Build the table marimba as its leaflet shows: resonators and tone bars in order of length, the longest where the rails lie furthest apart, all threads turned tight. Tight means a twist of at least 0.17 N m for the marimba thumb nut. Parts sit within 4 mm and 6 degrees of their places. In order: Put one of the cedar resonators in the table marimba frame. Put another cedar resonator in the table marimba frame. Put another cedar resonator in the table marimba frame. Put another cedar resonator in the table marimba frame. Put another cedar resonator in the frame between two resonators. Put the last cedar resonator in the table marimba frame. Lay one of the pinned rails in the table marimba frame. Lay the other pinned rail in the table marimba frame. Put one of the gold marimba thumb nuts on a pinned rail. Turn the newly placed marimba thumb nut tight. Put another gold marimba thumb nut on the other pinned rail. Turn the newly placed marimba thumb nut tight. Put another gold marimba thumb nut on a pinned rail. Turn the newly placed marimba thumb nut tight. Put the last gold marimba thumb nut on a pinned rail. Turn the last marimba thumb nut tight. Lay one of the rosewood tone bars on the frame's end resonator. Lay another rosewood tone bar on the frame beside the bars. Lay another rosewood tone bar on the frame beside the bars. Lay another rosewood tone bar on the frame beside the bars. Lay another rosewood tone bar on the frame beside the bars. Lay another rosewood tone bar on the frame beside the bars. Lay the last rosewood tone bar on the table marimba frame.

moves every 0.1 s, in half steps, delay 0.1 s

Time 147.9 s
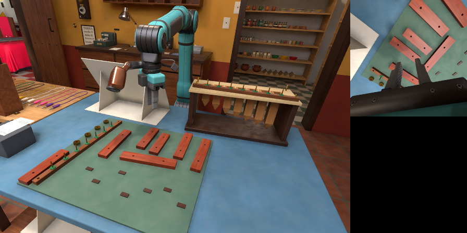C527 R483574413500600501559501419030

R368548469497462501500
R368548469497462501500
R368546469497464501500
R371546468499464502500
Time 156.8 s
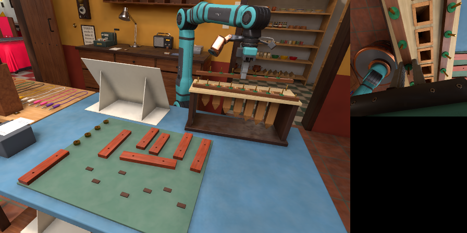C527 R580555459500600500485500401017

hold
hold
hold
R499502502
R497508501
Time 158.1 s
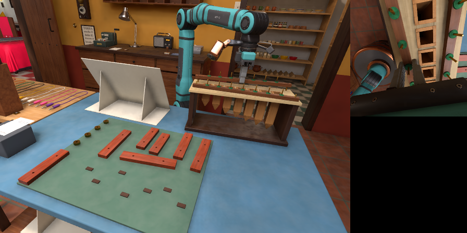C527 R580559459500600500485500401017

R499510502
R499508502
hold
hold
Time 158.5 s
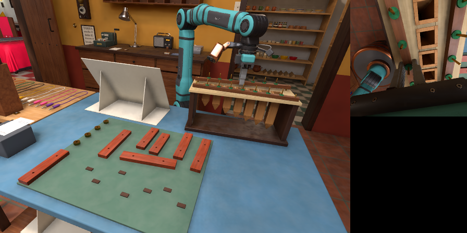C527 R580562459500600500485500401017

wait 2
R499504502
R499510502
R497512501
R497508501
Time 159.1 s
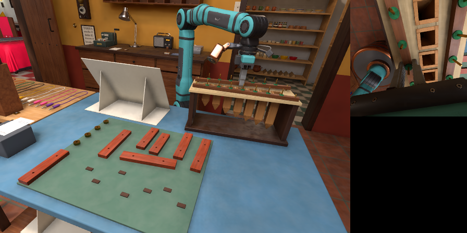C527 R580563459500600500485500401017

R497504501
hold
hold
hold
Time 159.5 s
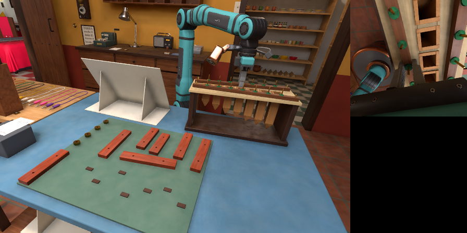C527 R580564459500600500485500401017

R499498502500500500510
R499498502500500500506
hold
hold
R499484504
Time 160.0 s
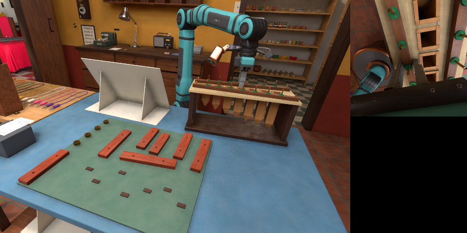C527 R580564459500600500485500401023

R499456504
R487426499500498500500
R471400493500492500500
R441402481500484500511
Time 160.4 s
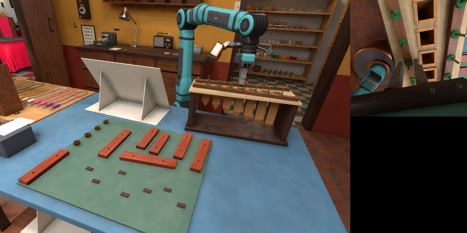C527 R580559459500600500485500401023

R409422469500474500500
R382450460500468500500
R366472453500464500500
R360486451500462500500
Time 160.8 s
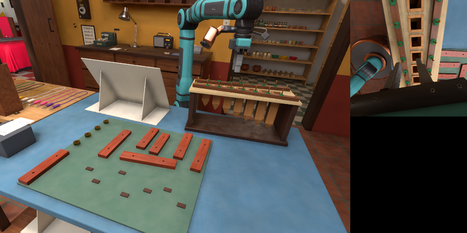C527 R568546454500600501497501400034

R359496449499462502500
R361506449497462501500
R361514449497462501500
R360520451497462501500
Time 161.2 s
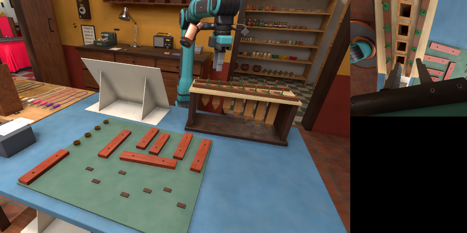C527 R546544446501600501518501402034

R359526453499462502500
R361532454499464502500
R362538456499464502500
R363542459499464502500
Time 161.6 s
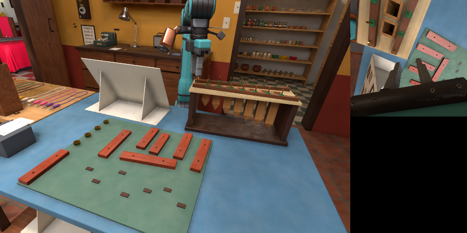C527 R523548438501600501538500408034

R363548459499464502500
R365550460497464501500
R368554459497464501500
R369556461497464501500
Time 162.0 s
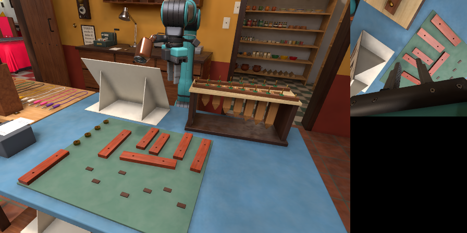C527 R502556431501600501556500417034

R370560459499466502500
R372564460499466502500
R372566458499466502500
R374568459499466502500
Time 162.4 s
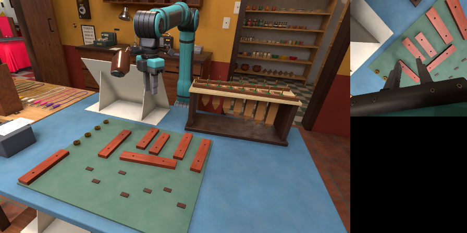C527 R481565425501600501571500430034

R374566459499466502500
R376566460499466502500
R377566458499466502500
R377566458499466502500
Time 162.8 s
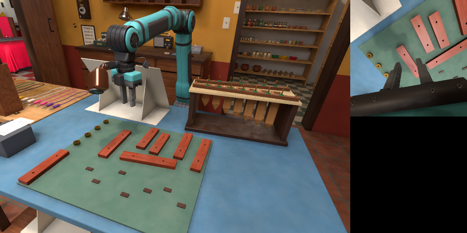C527 R460576418501600501583500445034

R377566458497466501500
R379566459497466501500
R378566460497466501500
R378566460499468502500
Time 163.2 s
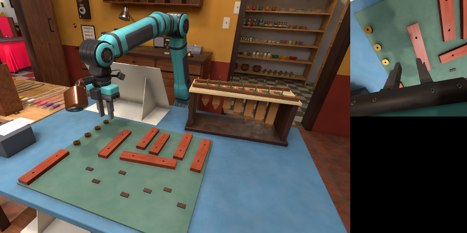C527 R440587411501600500592499462034

R381570459499468502500
R394572464499472502500
R419572472499476502500
R446558483
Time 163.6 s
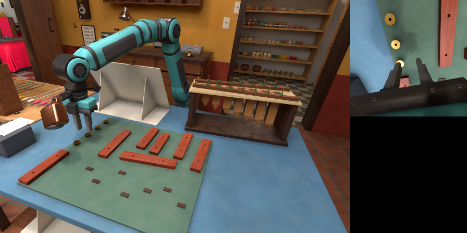C527 R420599404500600500598500479034

R473534492499492502500
hold
hold
R501496503500500500500
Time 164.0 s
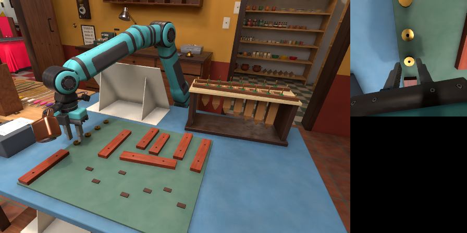C527 R413607402500600500599500486034

hold
hold
R504504501
R506512500
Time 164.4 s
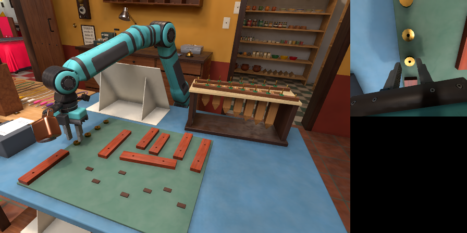C527 R413607402500600500599500486034

R506522500
R504524501
R501520503
R501512503
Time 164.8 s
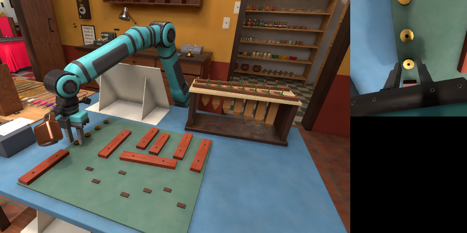C527 R414610402500600500599500486034

hold
hold
hold
R502498501500500500494
hold
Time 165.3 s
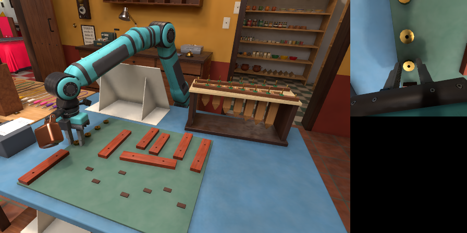C527 R414612402500600500599500486034

hold
R501498503500500500494
hold
R501496503500500500494
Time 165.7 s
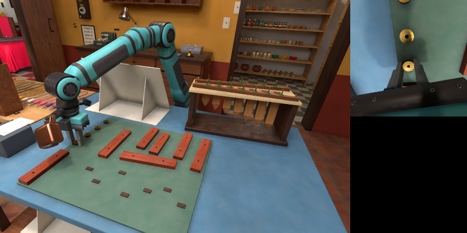C527 R414612402500600500599500486024

hold
R502496501500500500494
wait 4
R504496501
hold
hold
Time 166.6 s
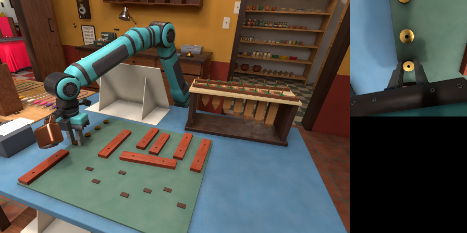C527 R414612402500600500599500486024

R507468505499498502500
R514442508499494502500
R539418522499484502500
R565410536500472500500
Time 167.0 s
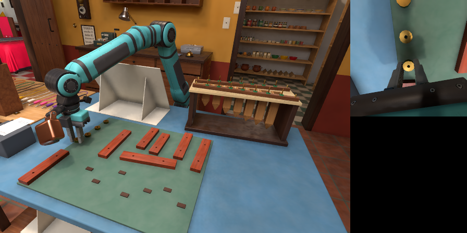C527 R415607402500600500599500488024

R590416550500460500500
R604426558501454498500
R609436560501452498500
R609442562501452498500
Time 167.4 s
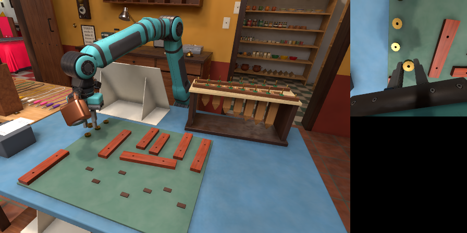C527 R429594410499600500600501509024

R611444563501450498500
R611442563500450500500
R611442561501450498500
R611442561501452498500
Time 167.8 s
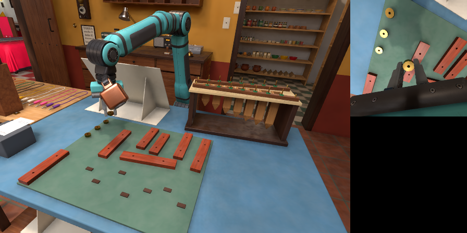C527 R446585419499600500593501537024

R611444561501452498500
R612444559501452498500
R612444559500450500500
R612446559500450500500
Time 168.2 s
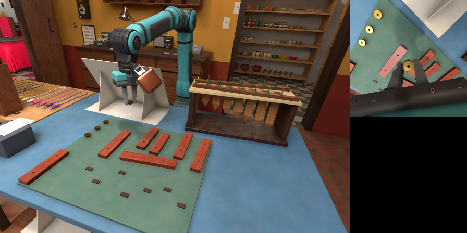C527 R464577429500600500580500561024

R612446559501450498500
R614446560501450498500
R612448559501452498500
R611450561501452498500
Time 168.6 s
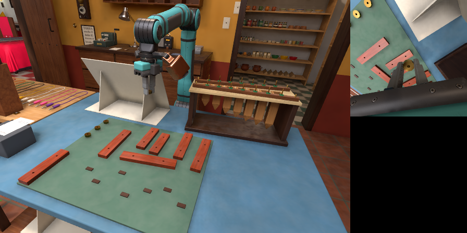C527 R482568438499600500559500581024

R611452561501452498500
R611452563501450498500
R609454562501450498500
R608456564501450498500
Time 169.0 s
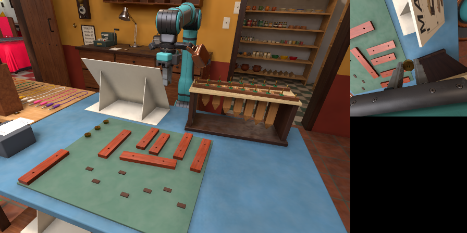C527 R500561447499600500535500594024

R606458563501450498500
R606460563501450498500
R608464564501450498500
R604470563501452498500
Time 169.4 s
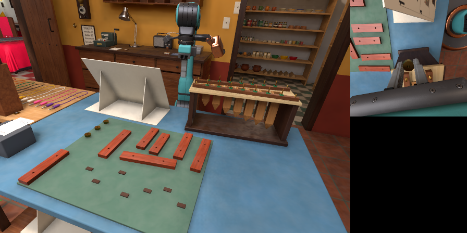C527 R517554457500600500507500600024

R591490553501460498500
R570510541501470498500
R542518523501482498500
R521514513
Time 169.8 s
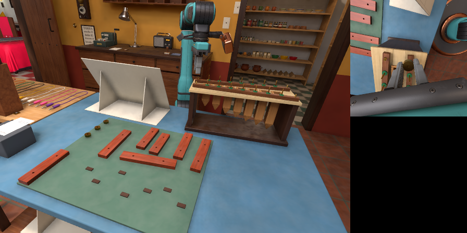C527 R531553466500600500486500599024

R507504505
hold
hold
R501502503
R499508502
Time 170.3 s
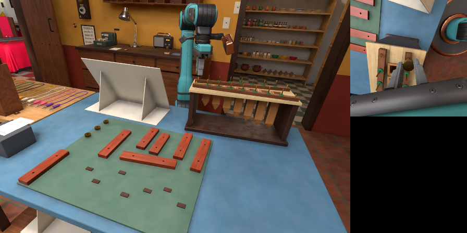C527 R533555466500600500483500599024

R499512502
R499512502
R501510503
R501508503
